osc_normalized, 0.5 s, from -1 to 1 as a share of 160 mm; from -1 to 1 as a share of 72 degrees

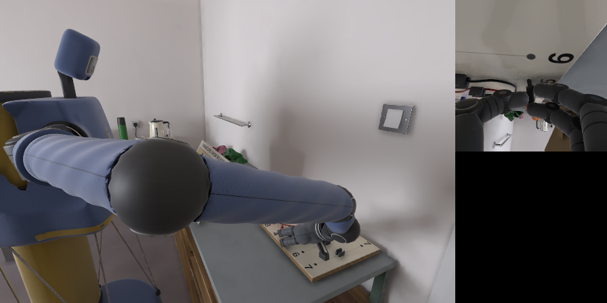R 827 -263 43, -19 74 -64, -97 -25 0, 1, tips 0 -15 159, 15 12 161, -15 4 159. Base. Camera 519 -889 566, 13 95 -29, 99 -14 -1

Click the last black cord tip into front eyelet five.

[0.030, -0.063, 0.001, -0.015, -0.003, 0.001, 1.00, 0.000, 0.008, -0.004, 0.000, 0.000, 0.000, 0.000, 0.000, 0.000, 0.000, 0.000, 0.000]
